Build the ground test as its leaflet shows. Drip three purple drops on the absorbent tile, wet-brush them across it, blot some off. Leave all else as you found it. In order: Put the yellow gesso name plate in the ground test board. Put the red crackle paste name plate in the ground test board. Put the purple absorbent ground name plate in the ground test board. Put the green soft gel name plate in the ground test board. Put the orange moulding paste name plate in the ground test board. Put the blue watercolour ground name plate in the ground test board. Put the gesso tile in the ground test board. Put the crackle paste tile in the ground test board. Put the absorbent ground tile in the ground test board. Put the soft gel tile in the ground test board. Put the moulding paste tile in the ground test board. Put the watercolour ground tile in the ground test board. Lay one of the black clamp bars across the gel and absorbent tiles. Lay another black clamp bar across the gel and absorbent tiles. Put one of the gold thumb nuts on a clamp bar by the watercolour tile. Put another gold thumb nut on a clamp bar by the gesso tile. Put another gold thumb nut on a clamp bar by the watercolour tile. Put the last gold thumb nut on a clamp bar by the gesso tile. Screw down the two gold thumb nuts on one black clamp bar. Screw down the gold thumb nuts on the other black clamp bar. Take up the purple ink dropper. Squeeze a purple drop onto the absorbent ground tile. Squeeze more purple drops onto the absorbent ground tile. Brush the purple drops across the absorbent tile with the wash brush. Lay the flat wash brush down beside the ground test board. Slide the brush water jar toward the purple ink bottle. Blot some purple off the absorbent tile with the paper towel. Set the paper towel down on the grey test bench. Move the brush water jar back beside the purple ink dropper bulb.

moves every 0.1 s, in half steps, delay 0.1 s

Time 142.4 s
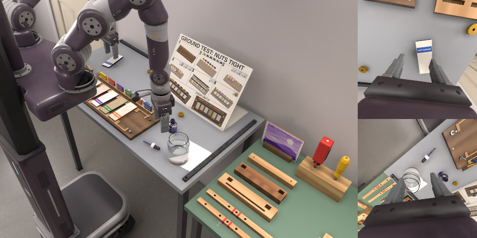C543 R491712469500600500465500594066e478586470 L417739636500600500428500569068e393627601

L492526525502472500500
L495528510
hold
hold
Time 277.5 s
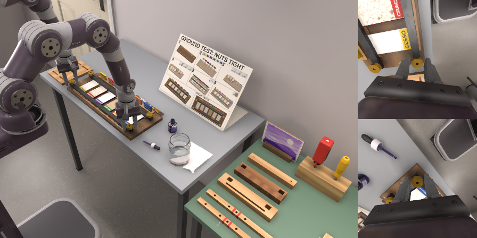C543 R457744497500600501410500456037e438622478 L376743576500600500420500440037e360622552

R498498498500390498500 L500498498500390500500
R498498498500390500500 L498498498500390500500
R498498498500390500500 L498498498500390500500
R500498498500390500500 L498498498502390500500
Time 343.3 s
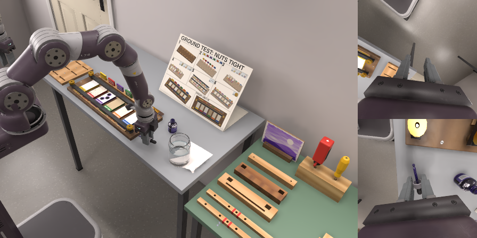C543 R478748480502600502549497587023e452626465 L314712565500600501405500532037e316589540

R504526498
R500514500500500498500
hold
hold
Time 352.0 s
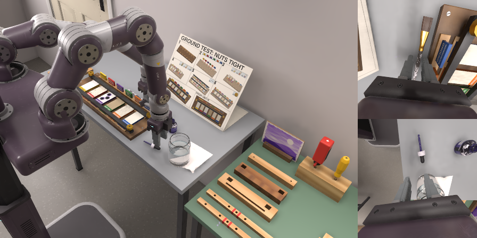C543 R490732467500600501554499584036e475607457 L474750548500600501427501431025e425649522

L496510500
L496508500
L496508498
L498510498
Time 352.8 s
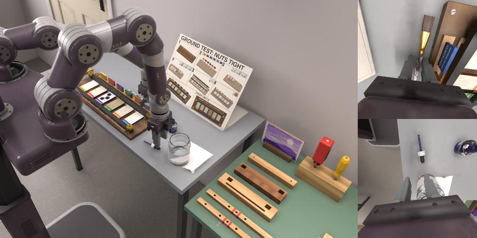C543 R490732467500600501554499584036e475607457 L474754547500600501427501431025e425654522

hold
R494492479500490500500 L498498500500500500475
R492484455500478500500 L498494500
R494474427500466500500 L496476498
R500466410498456498500 L498456496500502498500
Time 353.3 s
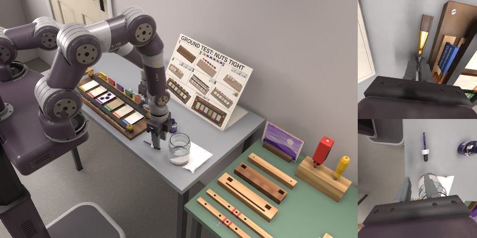C543 R489731463500600501547499588036e475605453 L474754548500600501427500431011e425654522

R509462396498448500500 L510442483503518492500
R517460391498444500500 L519440468507538485500
R522456389500442500500e498464409 L528452454514554479500
R519456391498442500500 L533464445516562475500
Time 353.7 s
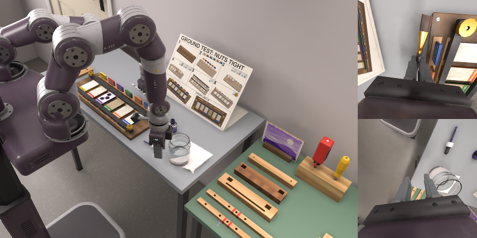C543 R491723442501600501513499599036e477597437 L477743544506600503419507442011e426640520

R515458399498448500500 L535468441520566474500
R510464411498456500500 L535468439522566474500
R506472434498468500500 L538464435524566474500
R504480454496478500500 L538460429526566474500
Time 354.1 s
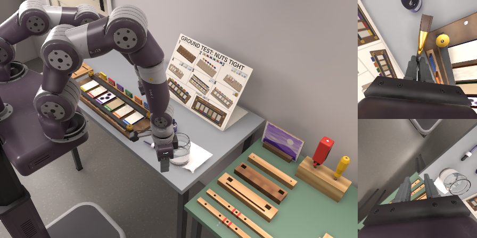C543 R495715421501600501475499597036e474590420 L484736532528596510405529488011e425629511

R500488476496488500500 L539454425528564474500
R499496492e496498498 L541450417530562473500e502466454
L542442407530562473500
R498498500500500500500 L543438399532562473500
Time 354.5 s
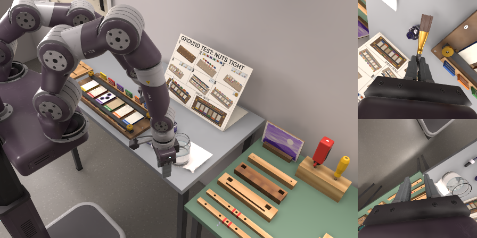C543 R495712415501600500465500594036e472589417 L494726513553584510422544545011e425619499

L545434396533560471500
L543434395535558469500
L541436397537556467500
L541440399539554465500
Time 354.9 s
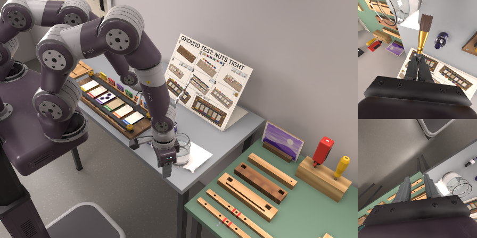C543 R495712414500600500465500594036e472589417 L503714494571571504454541579011e423615490

L539444403541552463500
L536448407541548461500
L531454418539540465500
L526464432533532471500
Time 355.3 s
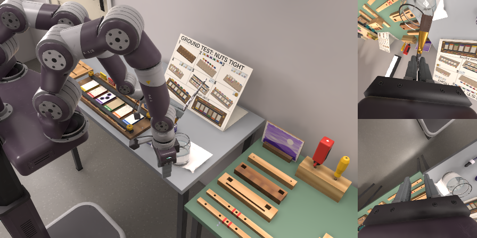C543 R495712414501600500465500594036e472589417 L511702473586550492497520598011e423616481

L516484453524522478500
L506502474513512487500
L501508492505504494500
hold
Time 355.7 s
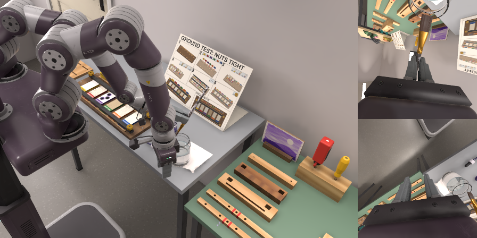C543 R495712414501600500465500594036e472589417 L515698462591538486515500599011e423620477

L498498502500500500500
L496498500
L496498500
hold
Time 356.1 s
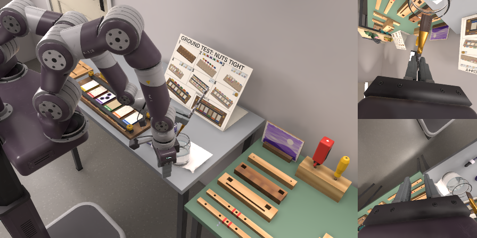C543 R495712414501600500465500594036e472589417 L516699462592537485516500599011e424620477

hold
hold
R496498502
hold
R496498502
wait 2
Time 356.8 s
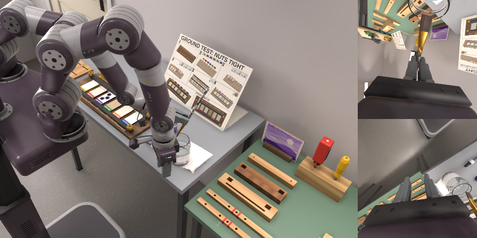C543 R495712415501600500465500594036e472589417 L516699462592538485516500599011e424620477

hold
L498526500
L498556500
L498572500500500498500
L498572500
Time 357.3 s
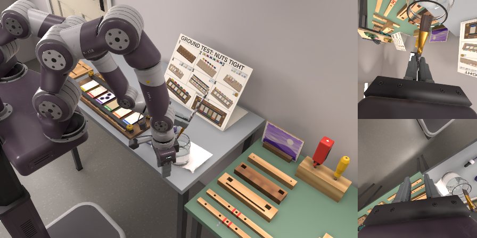C543 R495712415501600500465500594036e472589417 L516705462591538485516500599011e425625476

L496562500
L494544499
L494522499
hold
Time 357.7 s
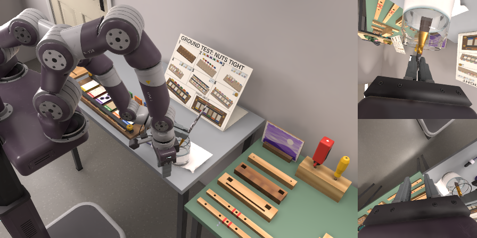C543 R495712415501600500465500594036e472589417 L516718462592537485516500599011e427638476

L498498500
L498494502
L498476502
L498452500
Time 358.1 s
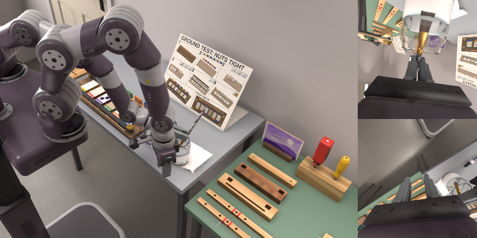C543 R495712415501600500465500594036e472589417 L516719462592537485516500599011e427638476

L496432500
L496420502
L491418509498498498500
L480428522496496500500
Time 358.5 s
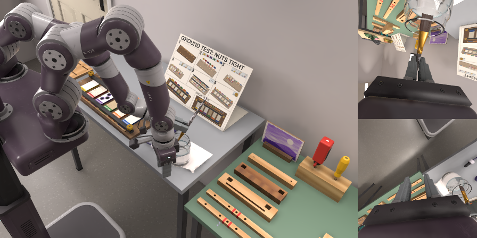C543 R495712415500600500465500594036e472589417 L516706462592537485516500599011e425627476

L453464552492488499500
L431498582488482497500
L417516599488478495500
L415518603490476495500
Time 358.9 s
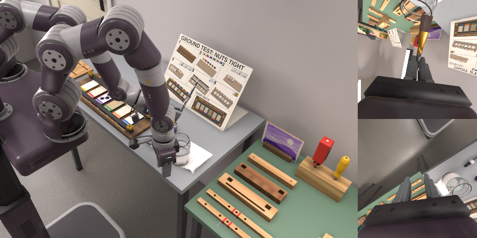C543 R495712415500600500465500594036e472589417 L507698473593536491508505600011e421616481

L413520605490474495500
L413520605493474493500
L413520605495472494500
L413520605495472494500
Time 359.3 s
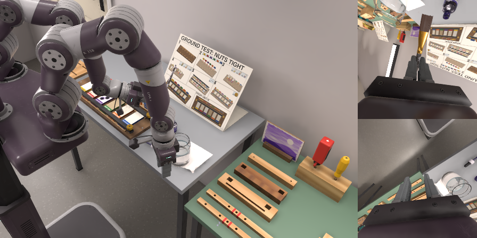C543 R495712415500600500465500594036e472589417 L489702495594533504491512599011e417617491

L413520605497470494500
L411520605499468494500
L408518607502468496500
L408518607504466496500
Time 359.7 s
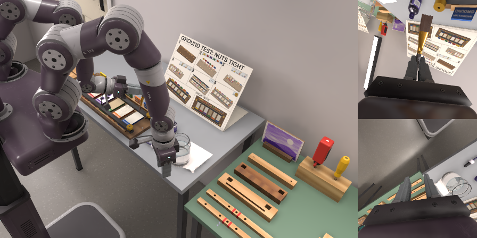C543 R495712415500600500465500594036e472589417 L471707517593530523472516595011e414621503

L408520607504464496500
L408520607504464496500
L406520606506464497500
L407522604508464499500
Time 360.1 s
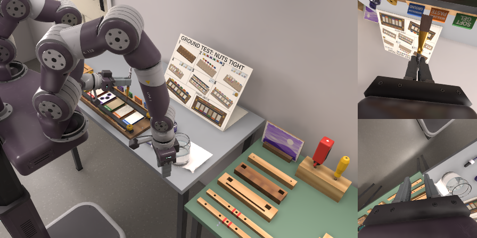C543 R495712415500600500465500594036e472589417 L453711539585527545450514586011e408628516

L420528589508468501500
L436536569506474501500
L461540539502484500500
L483538515
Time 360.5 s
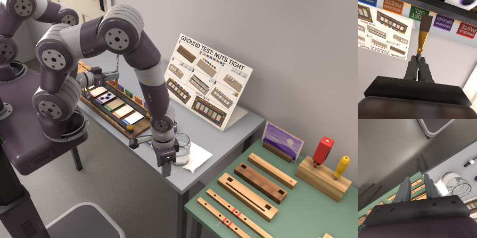C543 R495712415501600500465500594036e472589417 L436718559573523565432511572011e400638528

L494524501
hold
hold
hold
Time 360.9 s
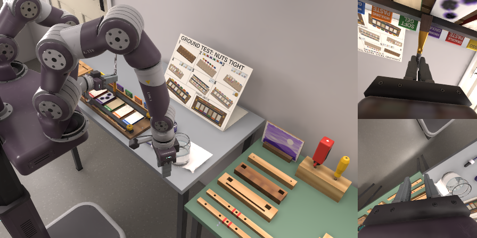C543 R495712415501600500465500594036e472589417 L435723560572524566431511571011e400641528

hold
hold
L498502500
L498504500
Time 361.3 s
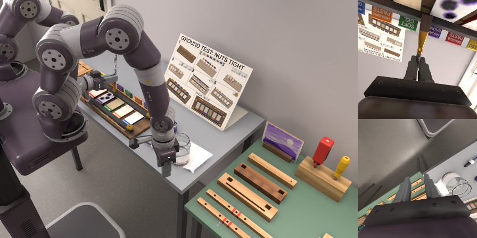C543 R495712415501600500465500594036e472589417 L435723560572524566431511571011e400642528

L498506498
L498506498
L498506500
L498506500
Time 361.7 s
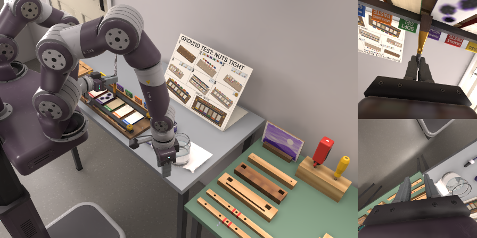C543 R495712415501600500465500594036e472589417 L435724560571524566431511571011e400643528

L498498500
hold
hold
hold
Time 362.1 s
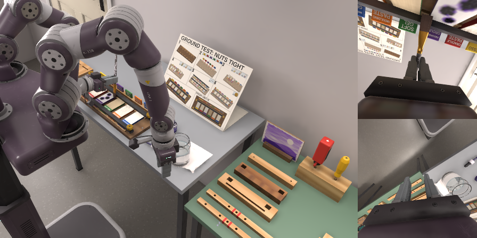C543 R495712415501600500465500594036e472589417 L435724560571524566431511571011e400643528

hold
hold
L496498500
L492500505
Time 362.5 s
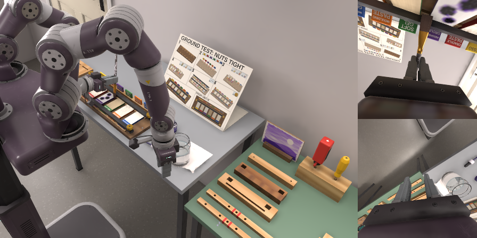C543 R495712415501600500465500594036e472589417 L435724560572524566431511571011e400643528

L487500511
L483502513
L483502513
L483502513
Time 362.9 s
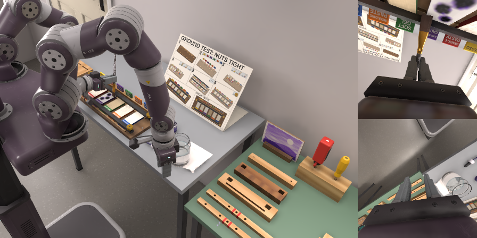C543 R495712415500600500465500594036e472589417 L433724562572524566431511571011e398643530

L483502515
L483502515
L483502515
L481502512
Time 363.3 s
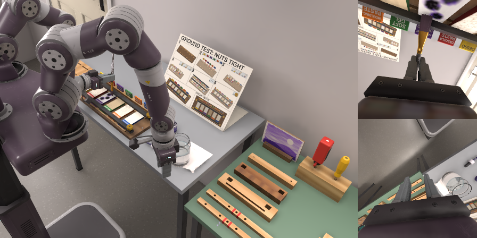C543 R495713415500600500465500594036e472589417 L431724564572524566431511571011e395643534

L481502510
L482502500
L485502491
L493502485
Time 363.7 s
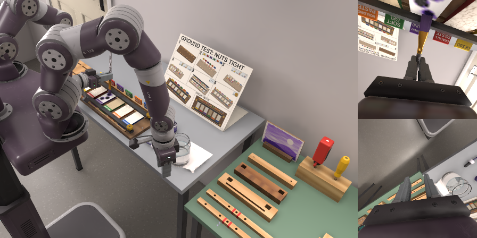C543 R495712415501600500465500594036e472589417 L428724566572523566431511572011e391643536

L502502482
L508502483
L510502483
L512502483
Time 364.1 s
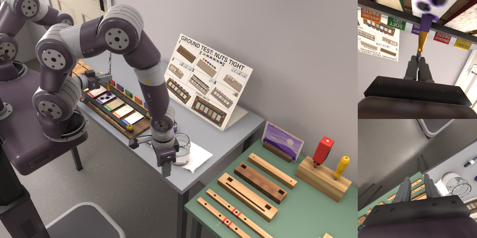C543 R495712415501600500465500594036e472589417 L428724564571523566431510571011e393644534

L512502483
L512502483
L512502483
L510502483
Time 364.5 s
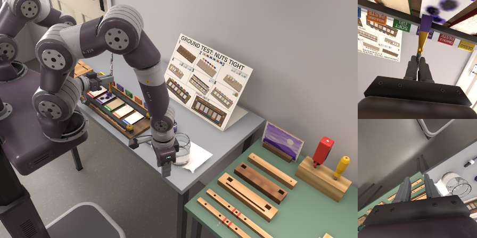C543 R495712415501600500465500594036e472589417 L430724561571523566431509571011e397644531

L506500480
L498502482
L491500485
L489500489
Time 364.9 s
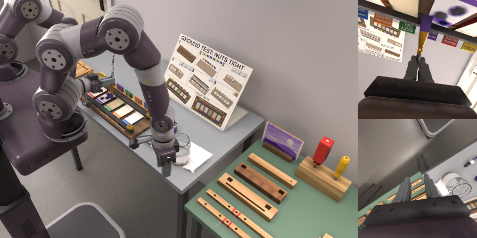C543 R495712415501600500465500594036e472589417 L432724557571523566431510571011e399644528

hold
hold
hold
L496500500
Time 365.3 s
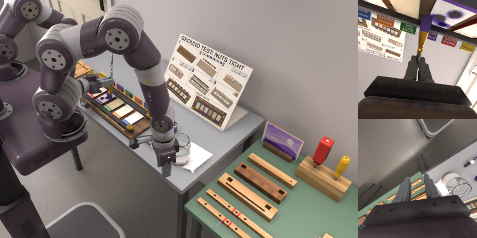C543 R495712415501600500465500594036e472589417 L431724556572523566431511571011e399644527

L492502505
L487502509
L485500513
L483500515
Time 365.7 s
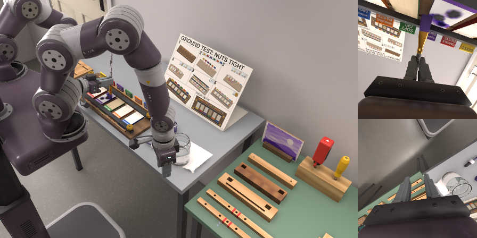C543 R495712415500600500465500594036e472589417 L430724557572523566431512571011e398644529

L483502517
L485500515
L485500515
L485500515
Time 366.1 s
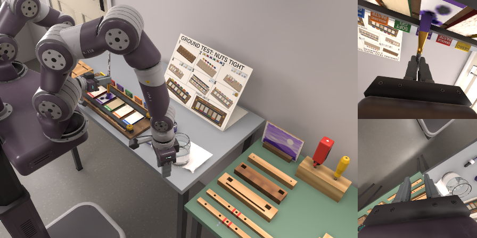C543 R495712415501600500465500594036e472589417 L427724560572524566431512571011e394644532

L483500511
L483500507
L484500499
L487502491
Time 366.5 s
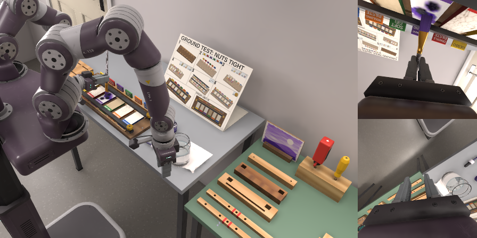C543 R495712415501600500465500594036e472589417 L424724562572523566431511571011e390644535

L495502486
L504500482
L510502483
L512502483
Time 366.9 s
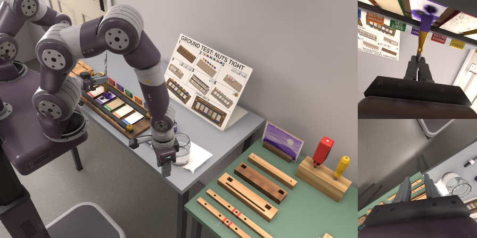C543 R495712415501600500465500594036e472589417 L423724560571523566431510571011e391645534

L511500485
L513500485
L513500485
L511500485
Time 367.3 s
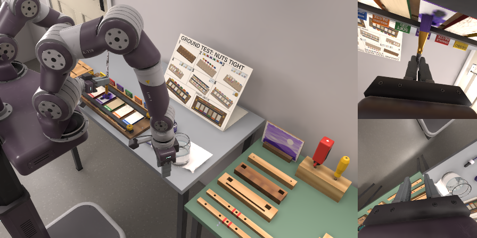C543 R495712415501600500465500594036e472589417 L426724557571524566431510571011e395644531

L507500485
L504500482
L495500484
L491500485
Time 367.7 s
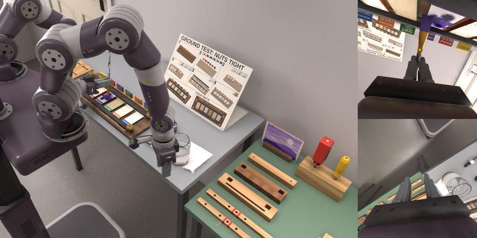C543 R495712415501600500465500594036e472589417 L428724554571524566431510571011e398645527

L491502491
hold
hold
hold
